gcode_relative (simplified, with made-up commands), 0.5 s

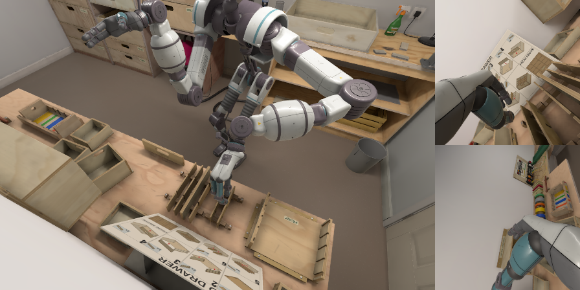R 731 -37 538, 72 69 8, 67 -67 -32, 119, tips 21 -14 152, 30 130 154, 6 130 155. L 715 545 147, 24 40 -89, -93 -18 -33, 18, tips 21 -39 153, 30 -77 155, 6 -77 154. Base. Camera 982 757 849, -46 -44 -77, -71 70 3

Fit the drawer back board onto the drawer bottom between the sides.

T2 G91 G1 X5.9 Y-31.6 Z-0.5 A5.9 B3.2 C-19.3 S18.1
